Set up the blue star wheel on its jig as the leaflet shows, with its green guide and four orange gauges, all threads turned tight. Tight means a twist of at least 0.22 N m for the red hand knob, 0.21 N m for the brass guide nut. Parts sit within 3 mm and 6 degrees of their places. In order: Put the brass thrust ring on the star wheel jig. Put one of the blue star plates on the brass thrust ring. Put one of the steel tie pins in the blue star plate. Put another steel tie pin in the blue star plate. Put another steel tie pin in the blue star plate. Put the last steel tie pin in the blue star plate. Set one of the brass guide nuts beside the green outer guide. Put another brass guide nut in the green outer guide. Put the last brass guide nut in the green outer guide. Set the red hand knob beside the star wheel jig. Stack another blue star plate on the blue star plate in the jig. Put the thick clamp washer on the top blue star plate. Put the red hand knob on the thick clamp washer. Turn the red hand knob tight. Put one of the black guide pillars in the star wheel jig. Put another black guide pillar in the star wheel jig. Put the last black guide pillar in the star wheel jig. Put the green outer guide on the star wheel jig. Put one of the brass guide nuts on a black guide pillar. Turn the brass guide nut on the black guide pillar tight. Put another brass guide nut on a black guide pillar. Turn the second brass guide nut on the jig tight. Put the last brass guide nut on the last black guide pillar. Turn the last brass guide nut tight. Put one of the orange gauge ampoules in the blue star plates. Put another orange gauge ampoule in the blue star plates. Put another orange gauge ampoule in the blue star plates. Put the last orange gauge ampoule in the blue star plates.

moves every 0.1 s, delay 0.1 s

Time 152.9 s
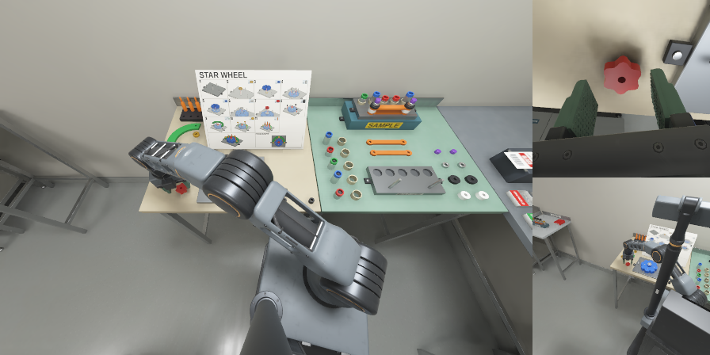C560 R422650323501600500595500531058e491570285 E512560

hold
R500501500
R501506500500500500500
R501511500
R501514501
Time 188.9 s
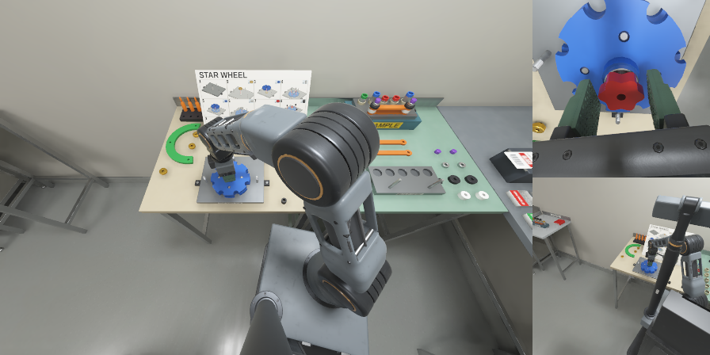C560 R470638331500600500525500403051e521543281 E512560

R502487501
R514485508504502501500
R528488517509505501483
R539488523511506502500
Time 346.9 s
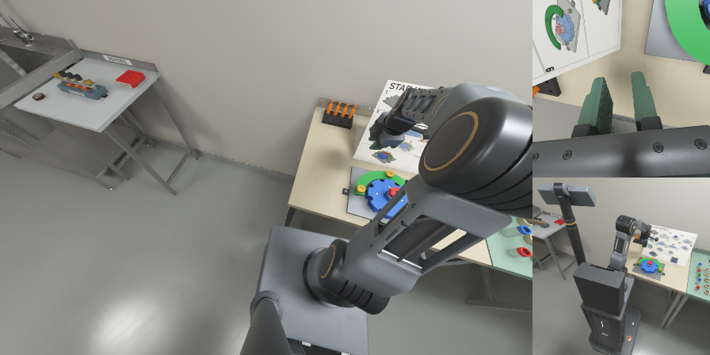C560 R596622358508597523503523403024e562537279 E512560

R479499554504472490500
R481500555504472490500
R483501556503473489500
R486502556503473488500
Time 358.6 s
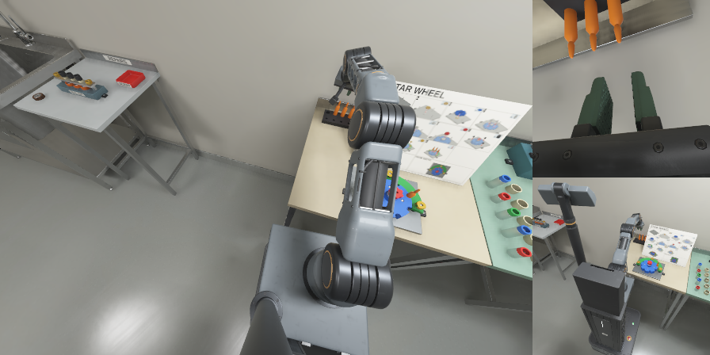C560 R587621424526583549412499548024e561567316 E512560

R502520505501499498500
R501509501
R501504499
hold
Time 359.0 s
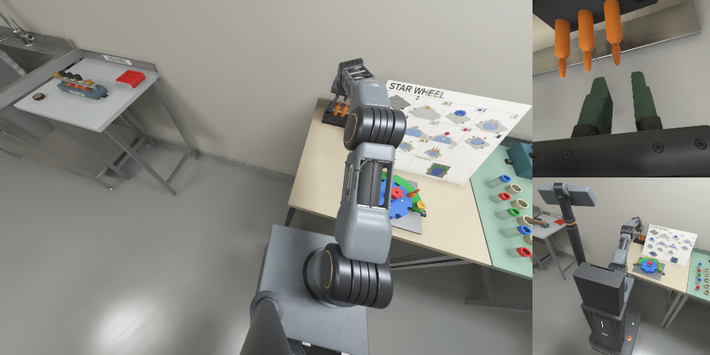C560 R587629427527582550412500547024e562572319 E512560

hold
R500506500
R500514499
R500521499
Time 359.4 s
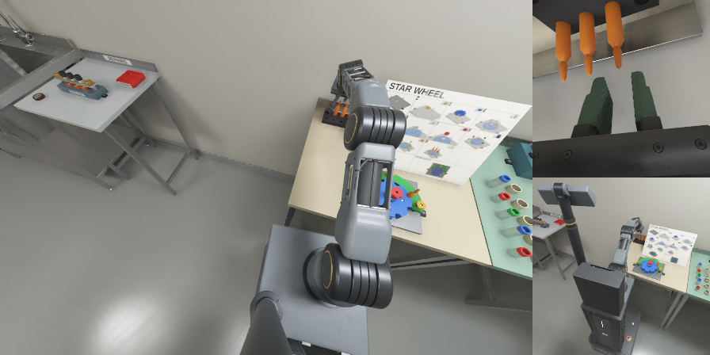C560 R587630427527582550412500547024e562572319 E512560

R500523500
R500525500
R500525500
R500522500
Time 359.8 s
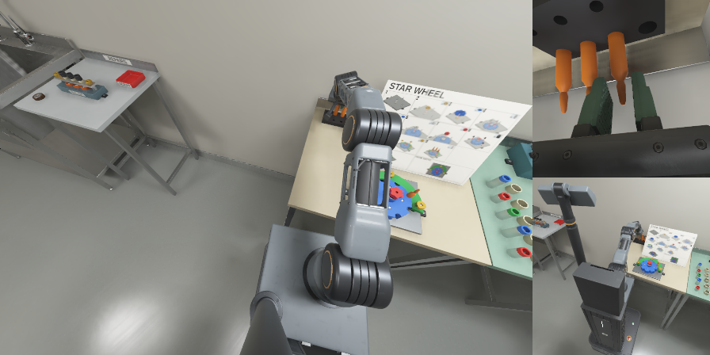C560 R587642426527582550412500547024e562576321 E512560

R500516500
R500509499
hold
hold
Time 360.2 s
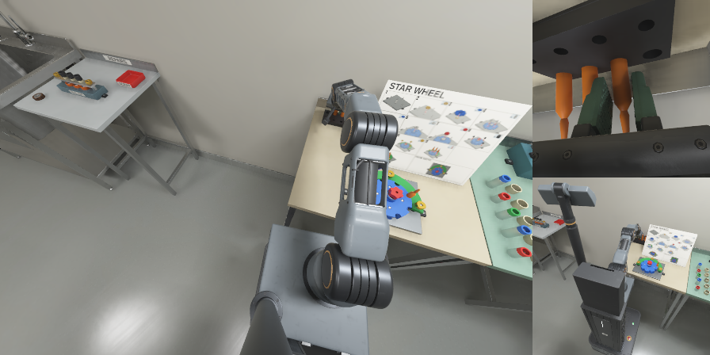C560 R587646426527582550412500547024e562578322 E512560

R500500500500500500493
hold
hold
hold
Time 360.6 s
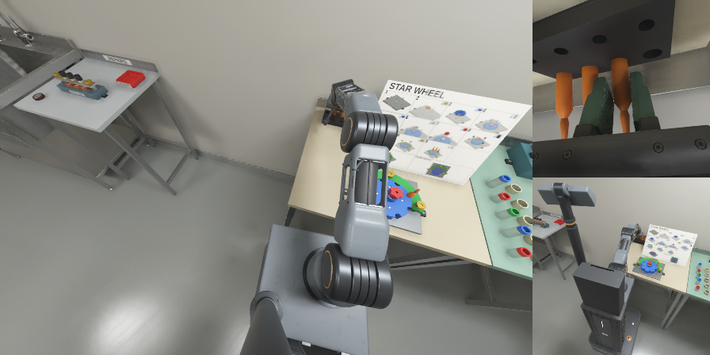C560 R587646426527582550412500547017e562578322 E512560

R500500500500500500493
hold
hold
hold
R500493500
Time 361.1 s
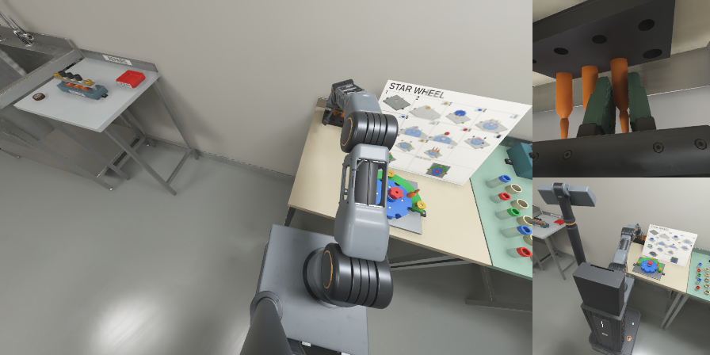C560 R587646426527582550412500547017e562578322 E512560

R500486499500501501500
R496481494500503503500
R490481486500507506500
R481484472500513511500
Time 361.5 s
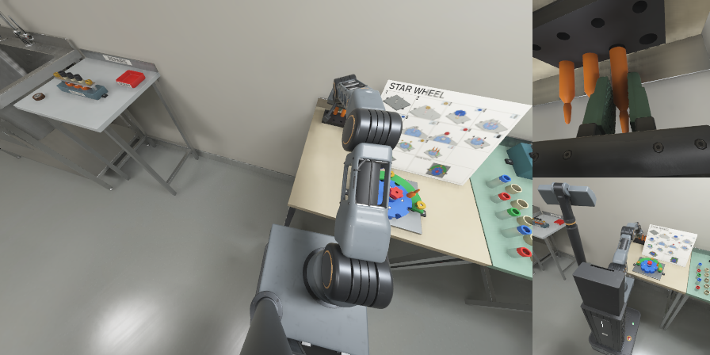C560 R586640425526583550413498550017e562575320 E512560

R474490459499520516500
R471494452498525519500
R472496449497527520500
R474496447496530521500
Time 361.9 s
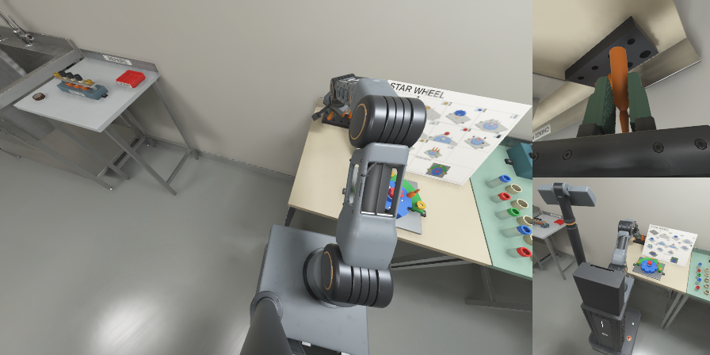C560 R576636407520589542435480573017e558559311 E512560

R476496446495533521500
R481497448494535521500
R485497449493536520500
R491497451492536518500
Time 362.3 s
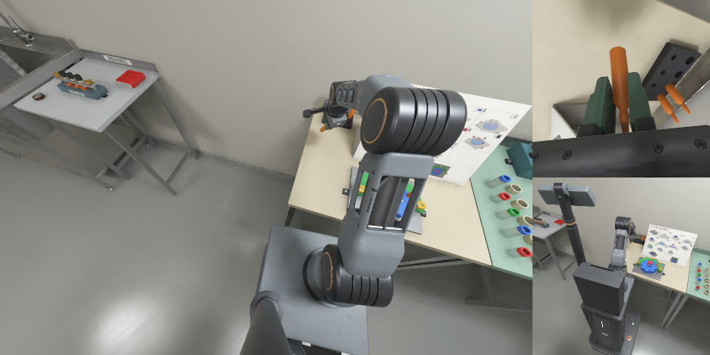C560 R566634382508596527491474596017e555545295 E512560

R495497453491536517500
R500498455489536516500
R504498457488537515500
R509497459487538513500
